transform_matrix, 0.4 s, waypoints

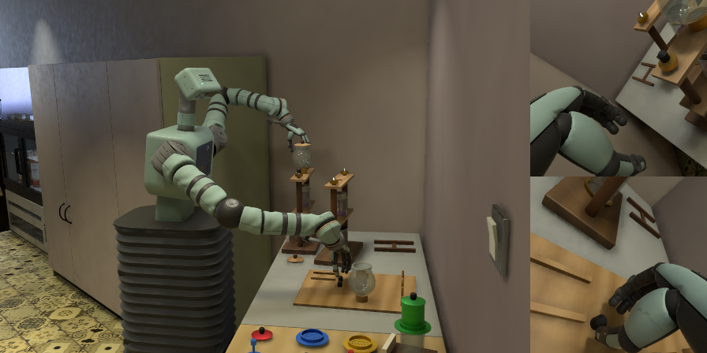R 615 -221 40, 0 0 -100, 51 86 0, 26, tips 12 20 104, 18 58 105, 4 59 105. L 396 360 344, -1 0 -100, -97 25 0, 38, tips 13 -14 105, 18 -64 105, 3 -64 105. Base. Camera 736 -1928 697, -20 96 -20, 98 20 -3
right matrix: -0.862 0.506 0.002 0.615 0.506 0.862 -0.001 -0.221 -0.002 0.000 -1.000 0.040; gripper: 0.026; thumb: 0.012 0.020 0.104; index: 0.018 0.058 0.105; middle: 0.004 0.059 0.105
left matrix: -0.252 -0.968 -0.006 0.396 -0.968 0.252 -0.002 0.360 0.004 0.005 -1.000 0.344; gripper: 0.038; thumb: 0.013 -0.014 0.105; index: 0.018 -0.064 0.105; middle: 0.003 -0.064 0.105
base: 0.000 0.000 0.000

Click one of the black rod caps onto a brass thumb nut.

right matrix: -0.861 0.509 -0.001 0.615 0.509 0.861 -0.001 -0.221 0.000 -0.001 -1.000 0.023; middle: 0.003 0.059 0.105
left matrix: -0.265 -0.964 -0.007 0.397 -0.964 0.265 0.000 0.360 0.002 0.007 -1.000 0.344; middle: 0.003 -0.063 0.105
